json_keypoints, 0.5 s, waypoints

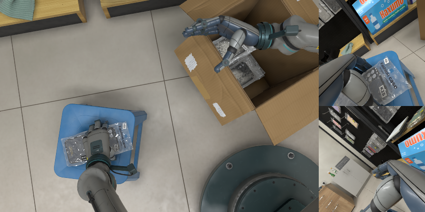R 602 -63 527, 0 100 0, 100 0 -1, 93, tips 15 -10 122, 21 103 119, 4 104 123, -13 106 120, -29 101 99. L 595 275 273, -2 -6 -100, -93 37 0, 92, tips 15 10 122, 21 -99 120, 4 -96 122, -13 -99 119, -28 -94 102. Camera 510 144 1189, 8 -6 -100, -62 -78 0
{"right": {"points": [602.8, -183.3, 526.6, 545.9, -63.4, 527.5, 659.0, -63.1, 526.7], "thumb": [14.7, -10.2, 122.4], "index": [21.3, 103.2, 119.1], "middle": [4.0, 104.4, 123.3], "ring": [-12.6, 105.5, 119.7], "little": [-28.7, 101.0, 98.7]}, "left": {"points": [596.7, 281.5, 393.3, 542.5, 295.9, 273.2, 646.8, 254.0, 273.7], "thumb": [15.4, 9.9, 121.8], "index": [21.3, -99.1, 120.2], "middle": [3.7, -96.0, 122.2], "ring": [-12.9, -98.8, 119.2], "little": [-28.0, -94.0, 102.3]}}

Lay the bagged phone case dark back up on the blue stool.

{"right": {"points": [603.1, -183.2, 526.3, 546.3, -63.3, 527.2, 659.4, -63.1, 526.3], "thumb": [14.9, -9.3, 122.3], "index": [21.2, 103.4, 119.4], "middle": [4.0, 104.2, 123.3], "ring": [-12.6, 105.0, 119.8], "little": [-28.6, 100.8, 99.2]}, "left": {"points": [597.1, 281.6, 390.8, 541.1, 296.0, 271.4, 646.0, 253.8, 270.7], "thumb": [15.3, 18.2, 117.5], "index": [21.3, -113.5, 113.9], "middle": [4.2, -118.7, 116.0], "ring": [-12.9, -113.7, 115.2], "little": [-28.0, -107.7, 93.9]}}
